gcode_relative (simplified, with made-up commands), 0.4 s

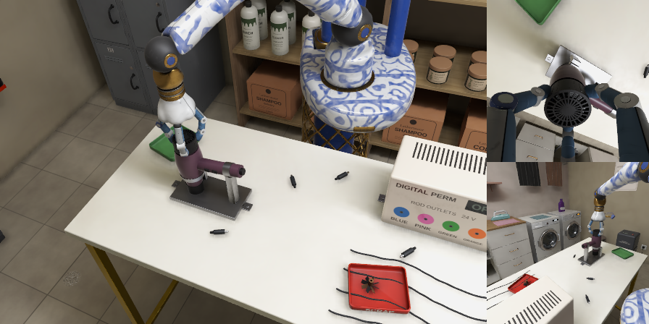R 410 -431 188, 0 1 -100, 37 93 1, 51, tips 0 -34 146, 29 17 146, -28 17 145. Base. Camera 1210 -165 935, -69 -11 -71, -7 99 -9

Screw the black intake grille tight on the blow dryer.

G91 G1 X-0.7 Y-0.4 Z-0.4 A-0.5 B0.2 C-44.3 S36.3
